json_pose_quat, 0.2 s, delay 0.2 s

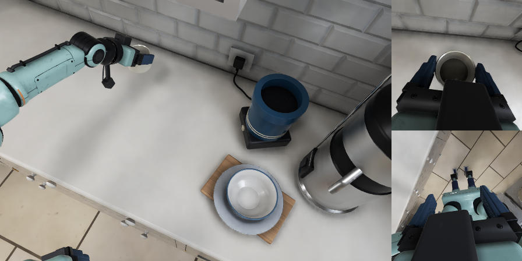R 297 26 327, 0 0 -100, 0 -100 0, 94. L 520 626 148, 58 45 -68, 62 -79 0, 82. Camera 439 7 781, 21 42 -88, 93 -37 5
{"right": {"position": [0.297, 0.026, 0.327], "rotation": [0.000, -1.000, 0.000, 0.000], "gripper": 0.094}, "left": {"position": [0.520, 0.626, 0.148], "rotation": [0.128, -0.867, -0.300, -0.377], "gripper": 0.082}}

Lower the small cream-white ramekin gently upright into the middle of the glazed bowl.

{"right": {"position": [0.297, 0.025, 0.328]}, "left": {"position": [0.547, 0.542, 0.136], "rotation": [0.113, -0.878, -0.265, -0.382], "gripper": 0.070}}
